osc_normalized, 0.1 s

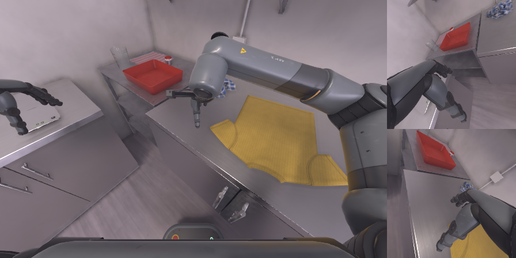R 505 -14 149, 0 0 -100, 100 0 0, 96, tips 17 -13 122, 29 106 123, 6 107 125, -18 107 121. L 408 449 229, 0 0 -100, -100 0 0, 96, tips 17 13 122, 29 -106 123, 6 -107 125, -18 -107 121. Base. Head 0 49. Camera 129 1 484, 66 0 -75, 0 -100 0

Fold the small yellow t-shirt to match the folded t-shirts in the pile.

[0.000, 0.000, 0.000, 0.000, 0.000, 0.000, -1.00, 0.000, 0.000, 0.000, 0.000, 0.000, 0.000, 0.000, 0.000, 0.000, 0.000, 0.000, 0.000, 0.000, 0.000, 0.000, 0.000, 0.000, 0.000, -1.00, 0.000, 0.000, 0.000, 0.000, 0.000, 0.000, 0.000, 0.000, 0.000, 0.000, 0.000, 0.000, 0.033, -0.001, -0.099, 0.000, 0.000]
